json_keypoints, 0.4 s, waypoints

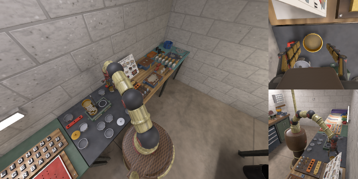R 730 -248 68, 0 0 -100, -100 0 0, 96. Base. Camera 30 130 961, 39 -47 -79, -77 -64 0
{"arm": {"points": [730.3, -248.1, 188.1, 788.1, -247.9, 68.0, 672.1, -247.8, 68.2]}, "base": [0.0, 0.0, 0.000]}

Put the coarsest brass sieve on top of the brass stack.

{"arm": {"points": [732.0, -250.1, 154.9, 776.0, -249.7, 34.8, 687.1, -249.6, 35.1]}, "base": [-0.1, 0.0, 0.000]}
